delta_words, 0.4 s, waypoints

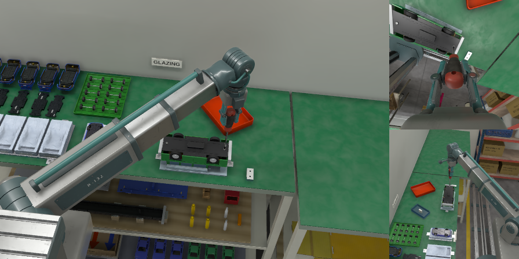R 170 1108 1047, 0 100 0, 94 0 34, 28. Base. Camera 1337, 4 74 67, 100 -5 0

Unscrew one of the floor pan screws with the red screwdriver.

R left 2 down 2 near 1 ccw 63 close 5 B500500500
